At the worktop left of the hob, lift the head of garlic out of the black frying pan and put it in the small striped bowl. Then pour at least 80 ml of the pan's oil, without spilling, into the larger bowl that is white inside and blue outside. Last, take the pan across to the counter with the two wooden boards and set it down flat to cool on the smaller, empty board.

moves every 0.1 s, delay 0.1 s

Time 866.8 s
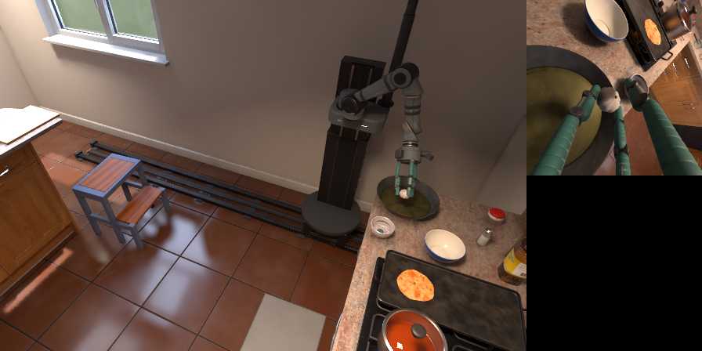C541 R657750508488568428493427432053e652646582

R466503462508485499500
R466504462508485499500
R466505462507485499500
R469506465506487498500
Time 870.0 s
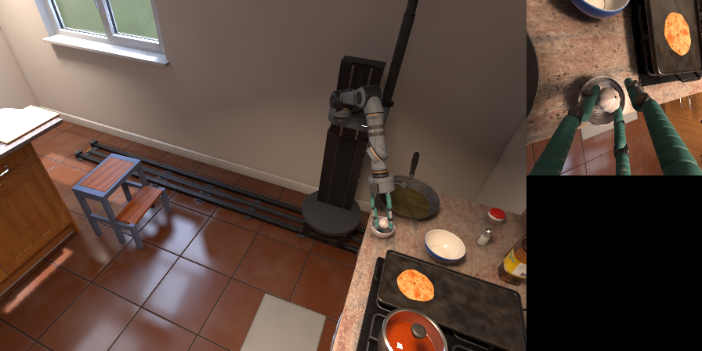C541 R630763478514582445521443421053e613660561

R500515499
R501512499
R500506499
hold
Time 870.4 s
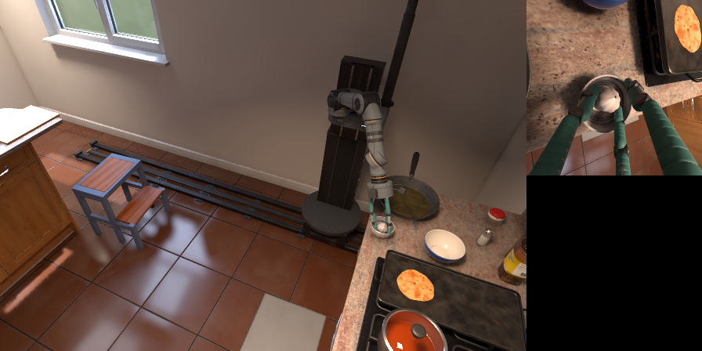C541 R631769477515582445521443421053e612667560

R500500500
hold
hold
hold
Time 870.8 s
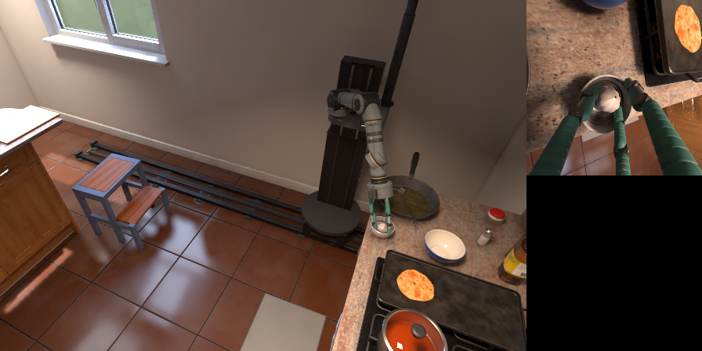C541 R630769477515582445521443421053e612667560

hold
R500500500500500500510
R500500500500500500507
hold
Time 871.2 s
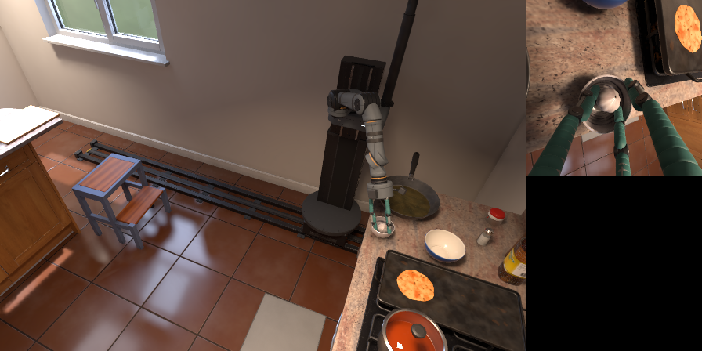C541 R631769477515582445521443421056e612667560

hold
R499499500
R499493501
R499485503
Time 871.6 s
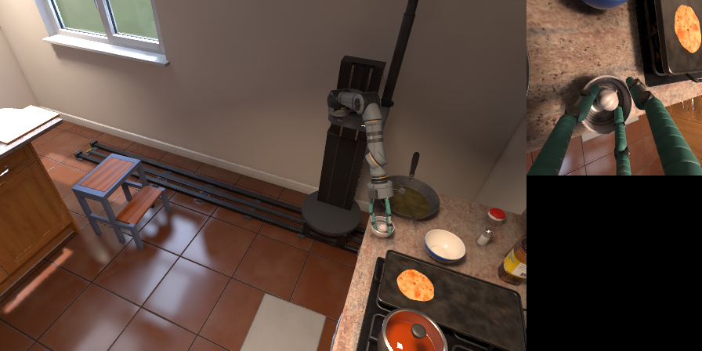C541 R630769477515582445521443421060e612667560

R499474505
R500466508499501500500
R506466518498503499500
R513472530497506497500
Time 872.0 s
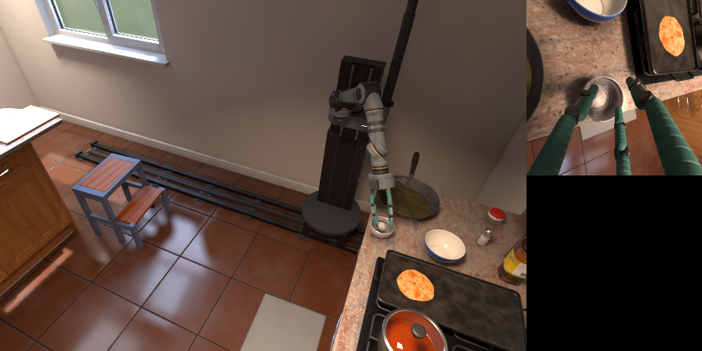C541 R630756480514581443520441421060e612658564

R519483539495509496500
R524493545494511496500
R526499547493512496500
R527500546493512496500
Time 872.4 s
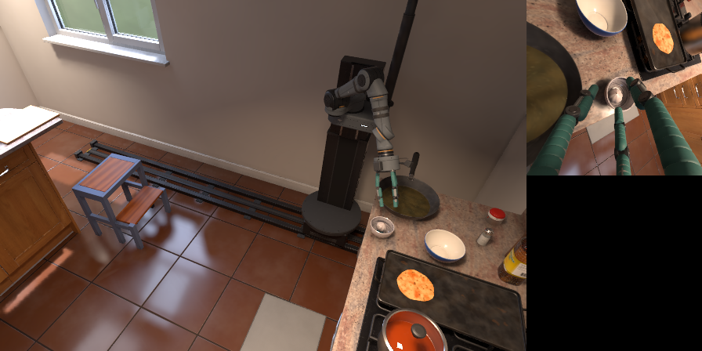C541 R640750498510575435505434425060e616648578

R526500546493512495500
R525500546493512495500
R525500547493513495500
R526500546493513496500
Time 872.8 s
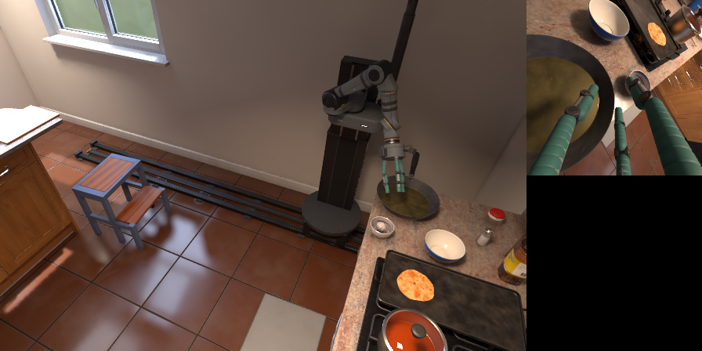C541 R651749518503566425487426434060e629647591

R526500546493513496500
R526500546493513496500e553506528
R526499547493513496500e552510532
R526499547493513496500
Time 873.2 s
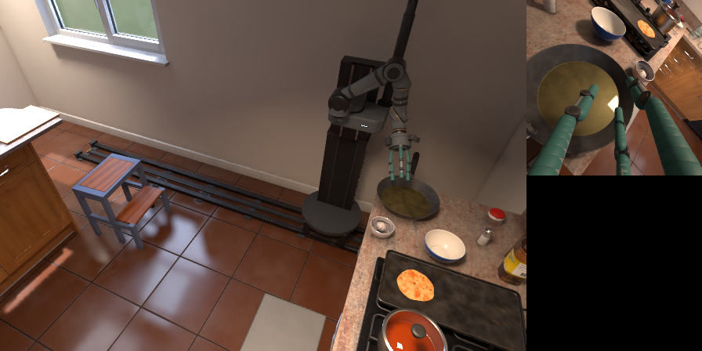C541 R662748538492558419470421447060e649649603

R525499547493513496500
R525499547492513496500
R526500547492513496500
R526500547493513495500
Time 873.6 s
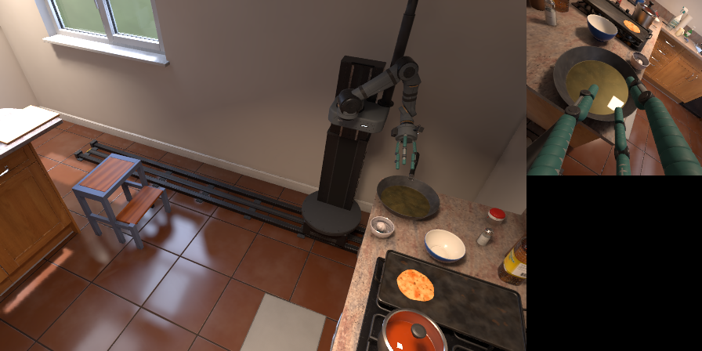C541 R674747558480548415456418464060e668654619

R525500548493513495500
R525500547494512496500
R523500543494511497500
R520501537495509497500e523519522
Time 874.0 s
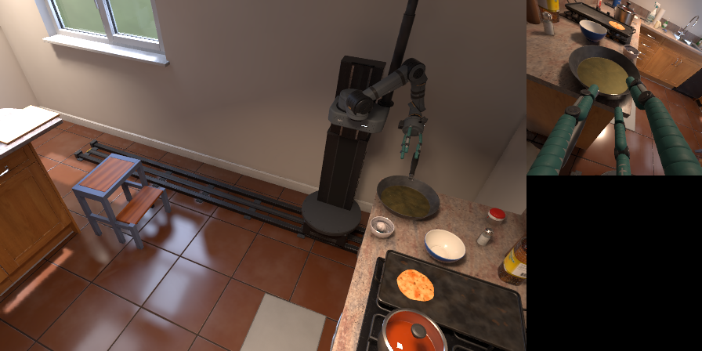C541 R685747579467541415445418482060e683662633

R515501527496506497500
R509501518498504498500
R504501509499503499500
hold
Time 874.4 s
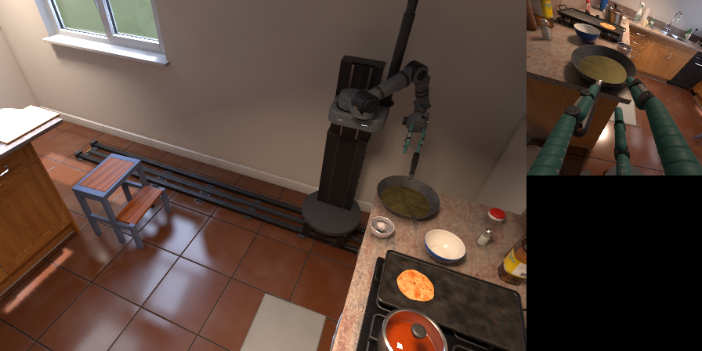C541 R690747589461537416441420492060e691668641

R500500500
R500500500
hold
hold
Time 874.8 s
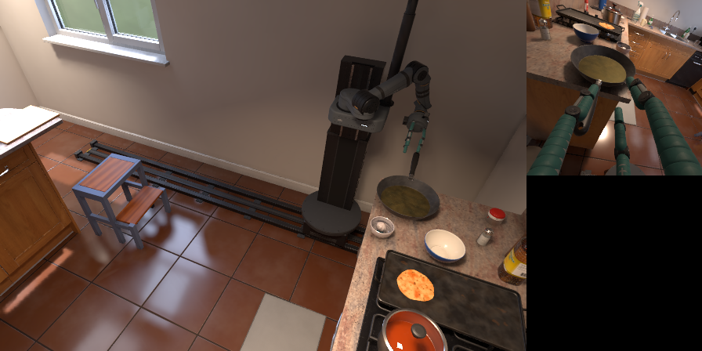C541 R691747590460537416441420492060e691668641

hold
hold
hold
hold
